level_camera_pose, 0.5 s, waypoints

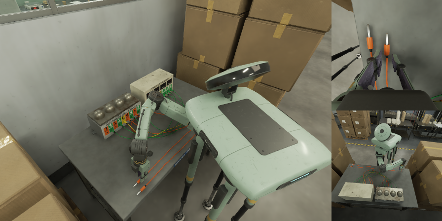R -110 910 479, -3 100 -4, -77 0 64, 26. Base. Camera 952, 2 67 75, 100 -3 0
R472727370497600496423500564026 B500500500

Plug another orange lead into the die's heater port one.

R472734369497600496423500564000
